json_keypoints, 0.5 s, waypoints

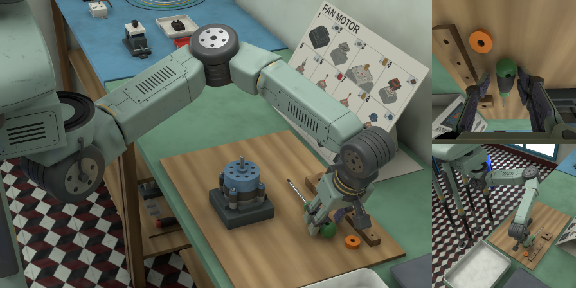R 698 -124 39, 2 41 -91, -100 5 0, 50. Base. Camera 122 -944 864, 32 77 -55, 92 -38 0
{"arm": {"points": [695.8, -173.2, 148.8, 732.5, -125.7, 39.3, 663.0, -122.5, 39.5]}, "base": [0.0, 0.0, 0.000]}

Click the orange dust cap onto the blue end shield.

{"arm": {"points": [708.1, -174.5, 205.7, 732.6, -127.6, 93.4, 669.9, -138.7, 93.1]}, "base": [0.1, 0.0, 0.000]}
